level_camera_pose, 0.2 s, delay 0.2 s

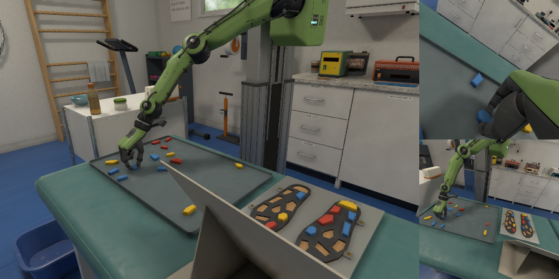R -292 431 857, 0 100 0, -75 0 -66, 7, tips 15 31 124, 16 62 125, 6 43 73, -10 40 65. Base. Camera 452, -1 36 93, 100 2 0
R427608464500600500425500434007t500500500i500500500m500500500r500500500 B500500500

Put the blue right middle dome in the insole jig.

R427605464501600501425501434000t501511497i501490497m500500496r500500496
